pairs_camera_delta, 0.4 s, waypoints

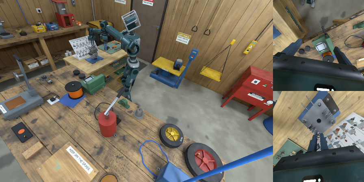R -682 -725 1775, -12 71 69, -90 22 -38, 12. L -327 -468 1199, -12 71 69, 25 70 -67, 110. Base. Camera 1887, 12 -71 -69

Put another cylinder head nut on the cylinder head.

R: position x=-1 y=+7 z=+4 rotation rx=+0.0 ry=+0.1 rz=+0.0 grip=-12 | L: position x=+1 y=+0 z=+0 rotation rx=+0.0 ry=+0.2 rz=-0.1 | base forward=+0 left=+0 turn_left=+0.0
